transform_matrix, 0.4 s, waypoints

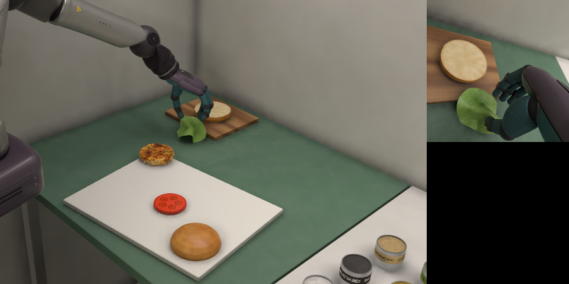R 710 -2 926, 2 -1 -100, 68 -73 2, 34, tips 15 23 124, 21 71 125, 4 72 126, -12 72 122, -28 74 109. Base. Camera -470 -823 1653, 74 47 -49, 55 -83 4
matrix: 0.729 0.684 0.019 0.710 0.684 -0.729 -0.006 -0.002 0.010 0.018 -1.000 0.926; gripper: 0.034; thumb: 0.015 0.023 0.124; index: 0.021 0.071 0.125; middle: 0.004 0.072 0.126; ring: -0.012 0.072 0.122; little: -0.028 0.074 0.109
base: 0.000 0.000 0.000

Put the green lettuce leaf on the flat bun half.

matrix: 0.832 0.554 0.006 0.706 0.554 -0.832 -0.008 -0.003 0.001 0.010 -1.000 0.877; gripper: 0.042; thumb: 0.015 0.019 0.124; index: 0.021 0.075 0.125; middle: 0.004 0.075 0.126; ring: -0.012 0.076 0.122; little: -0.028 0.078 0.109
